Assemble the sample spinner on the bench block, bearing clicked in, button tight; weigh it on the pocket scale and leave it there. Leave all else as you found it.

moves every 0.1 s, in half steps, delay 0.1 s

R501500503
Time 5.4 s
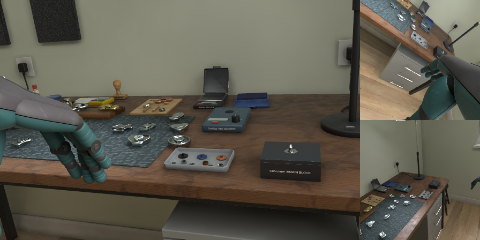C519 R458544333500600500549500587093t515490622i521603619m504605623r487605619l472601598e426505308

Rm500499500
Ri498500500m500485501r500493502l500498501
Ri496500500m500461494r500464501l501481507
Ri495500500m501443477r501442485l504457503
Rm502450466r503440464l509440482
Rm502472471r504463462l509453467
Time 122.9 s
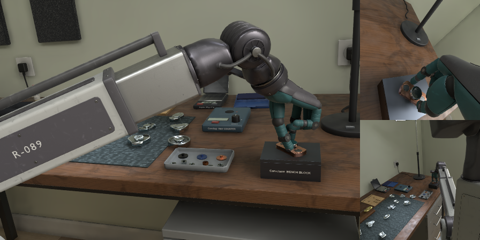C519 R546570418500600500591500542003t499532622i532562623m507537587r491532579l482532570e499527398

Rt509511498i493488497
Rt510507499i495493498
Rt510507499
Rt511507498i496494498
Rt512507498i495494498
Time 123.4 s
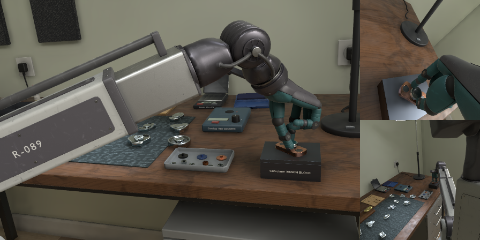C519 R546570418500600500591500542000t502534622i527558622m507537587r491532579l482532570e499527398

Rt513508497i494494497
Rt513509497i494492497
Rt512510496i494491497
Rt510511496i495490497
Rt508512496
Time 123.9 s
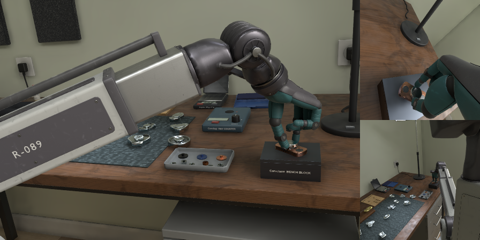C519 R546570418500600500591500542006t512530622i519564622m507537587r491532579l482532570e499527398

Rt503498500i498502500
Rt501495499i499505500
Rt500495499i501505500
Rt494497500i506503500
Rt488502500i512498500
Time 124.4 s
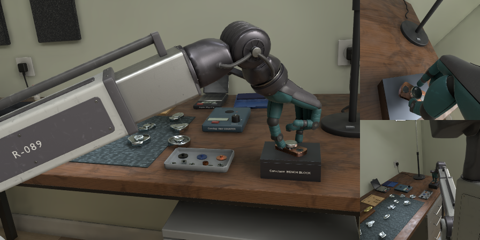C519 R546570418500600500591500542014t515525622i516569622m507537587r491532579l482532570e499527398

Rt485506500i514494500
Rt489508500i510492500
Rt497509500i503492499
Rt505511499i497490498
Rt509512498i493488497
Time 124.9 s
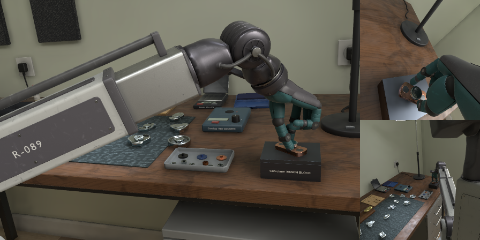C519 R546570418500600500591500542000t500534622i531560622m507537587r491532579l482532570e499527398

Rt510507499i495492498
Ri495493498
R501502503t510506499i495494498
Rt511507498i495494498
Rt512508497i494494497
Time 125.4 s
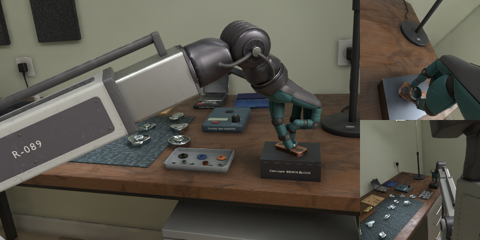C519 R546570418500600500591500542000t503533622i526559622m507537587r491532579l482532570e499527398

Rt512508497i494493498
Rt512509496i494492497
Rt511511496i495491497
hold
Rt504499500i497502500
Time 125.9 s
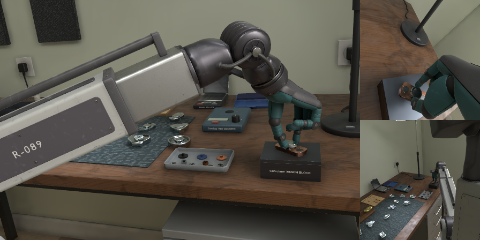C519 R546570418500600500591500542006t512529622i518564622m507537587r491532579l482532570e499527398

Rt502496500i499504500
Rt501495500i499505500
Rt497496500i503504500
Rt490500500i509500500
Rt486505500i514496500
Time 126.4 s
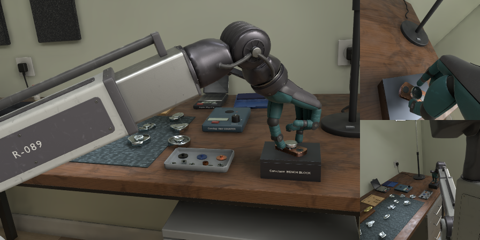C519 R546570418500600500591500542014t514525622i516569622m507537587r491532579l482532570e499527398

Rt486508500i513493500
Rt493508500i506492500
Rt502510499i499490499
Rt509512498i494488497
Rt509511498i493489497
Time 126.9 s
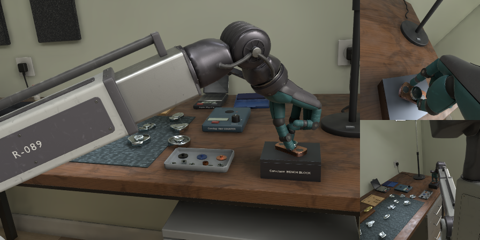C519 R546570418500600500591500542000t500534622i530558622m507537587r491532579l482532570e499527398

Rt510507499i495493498
Rt510507499i495494498
Rt511507498i495494498
Rt511508497i494494497
Rt512509497i494493498
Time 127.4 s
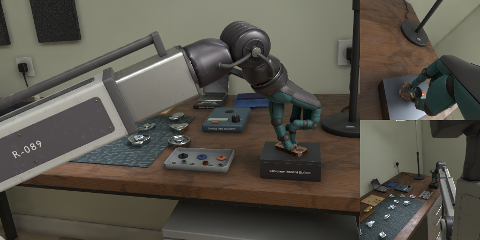C519 R546570418500600500591500542002t504532623i526560622m507537587r491532579l482532570e499527398

Rt511510496i494492497
Rt510511496i495491498
Rt508512496i496490498
Rt506512496
Rt501497500i498503500
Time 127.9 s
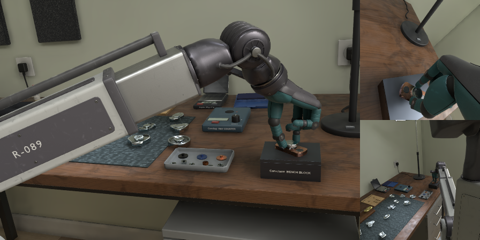C519 R546570418500600500591500542006t516529623i517564623m507537587r491532579l482532570e499527398

Rt499495499i499506500
Rt497495499i501506500
Rt492498500i507503500
Rt486503500i512498499
Rt485507500i514494499
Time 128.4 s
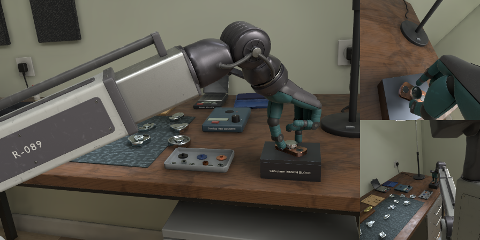C519 R546570418500600500591500542014t511524622i520569623m507537587r491532579l482532570e499527398

Rt490508500i509492499
Rt499509500i502491500
Rt506511499i495489498
Rt509512498i493488497
Rt510507499i495493498
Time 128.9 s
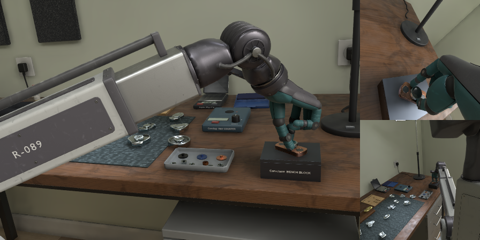C519 R546570418500600500591500542000t501535622i529558622m507537587r491532579l482532570e499527398

Rt510507499
Rt510507498i495493498
Rt511507498i494493498
Rt512508497i494493497
Rt513509496i494492497
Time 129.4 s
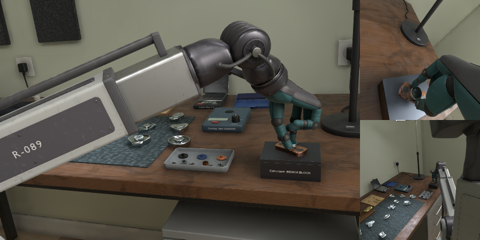C519 R546570418500600500591500542002t504532622i525561622m507537587r491532579l482532570e499527398

Rt512510496i494491497
Rt511511496i495490497
Rt509512496
Rt503499500i498502500
Rt501496500i499505500
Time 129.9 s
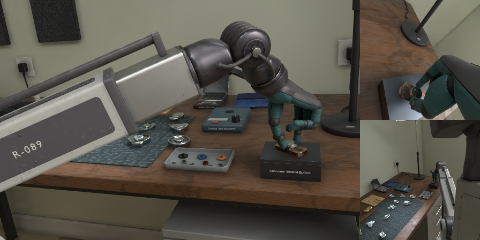C519 R546570418500600500591500542007t515529622i516564622m507537587r491532579l482532570e499527398

Rt500495500i500505500
Rt496497500i504503500
Rt489501500i510499500
Rt485505500i514495500
Rt487508500i512493500
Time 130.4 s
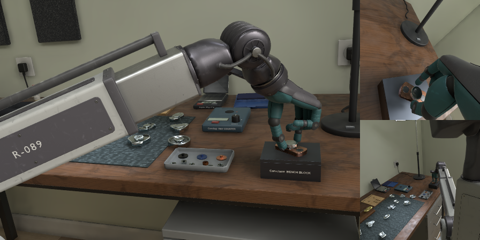C519 R546570418500600500591500542013t507525622i523568623m507537587r491532579l482532570e499527398

Rt495509499i505492499
Rt504510499i498490498
Rt509512498i493488497
Rt511508499
hold
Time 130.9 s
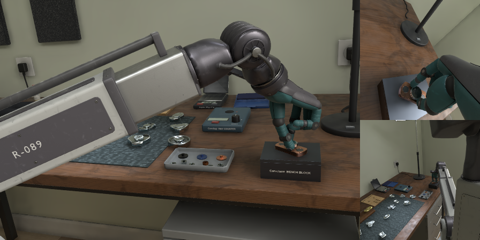C519 R546570418500600500591500542000t501535622i529557621m507537587r491532579l482532570e499527398

Rt510507499i495494499
Rt511507498
Rt512507497i494493497
Rt512508496i494493497
Rt512509496i494492497
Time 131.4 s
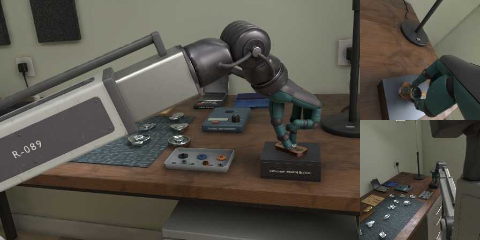C519 R546570418500600500591500542003t506531622i524561622m507537587r491532579l482532570e499527398

Rt511510497i494491498
Rt510511497
Rt504499500i496502500
Rt502497500i499504500
Rt501495500i499506500
